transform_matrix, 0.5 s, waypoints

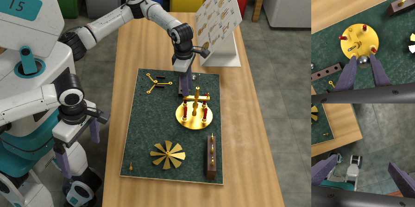R 398 -187 1197, 0 0 -100, 0 -100 0, 128. L 485 366 1028, 15 2 -99, 15 -99 0, 32. Base. Camera 888 -716 2137, -31 62 -72, 88 47 2
right matrix: 1.000 -0.001 0.001 0.398 -0.001 -1.000 0.002 -0.187 0.001 -0.002 -1.000 1.197; gripper: 0.128
left matrix: 0.978 0.147 0.145 0.485 0.145 -0.989 0.022 0.366 0.147 0.000 -0.989 1.028; gripper: 0.032
base: 0.000 0.000 0.000

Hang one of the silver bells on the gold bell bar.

left matrix: 0.978 0.147 0.145 0.485 0.146 -0.989 0.020 0.366 0.147 0.001 -0.989 1.004; gripper: 0.027
